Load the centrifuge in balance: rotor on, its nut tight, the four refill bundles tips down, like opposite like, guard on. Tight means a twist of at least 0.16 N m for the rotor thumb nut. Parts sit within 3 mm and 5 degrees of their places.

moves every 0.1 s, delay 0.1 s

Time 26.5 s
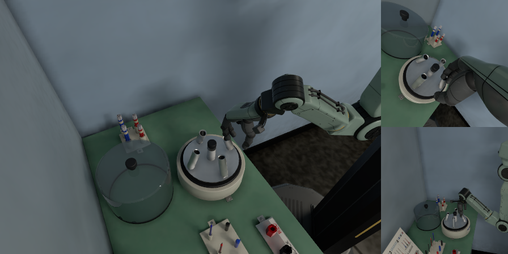C549 R536663375509599490430514570045t536532650i532600651m508593651r487547583e629643376

Rt507574446i501549470m497565476r491624519
Rt488550462r494601484
Rt486524481
Rt493505498i501498502m500494505r500510491
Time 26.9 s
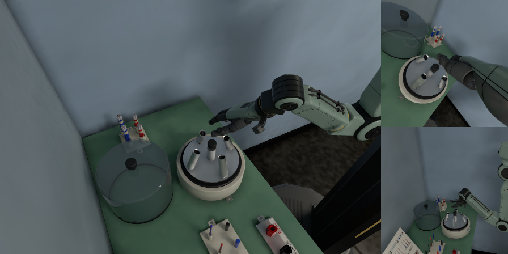C549 R536663375509599490430513571034t575619592i534669619m506675631r478667623e629643376

Rt494493511i502487512m500444522r501477517
Rt488483519i502472522m501387497r505410521
Rt477476519i502468522m501386451r509377477
Rt474480512m500430431r508403435
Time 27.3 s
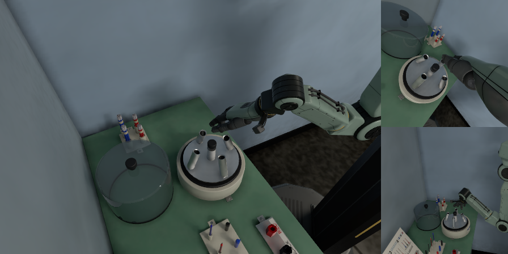C549 R536663375510599490430514570000t564611605i536651635m507589646r480614645e629643376

R500500500t483487505i500487506m500480451
Rt491494501i500495502
Rt499497502m500500492r500500492
R500501500t500498501m500501494r500501495
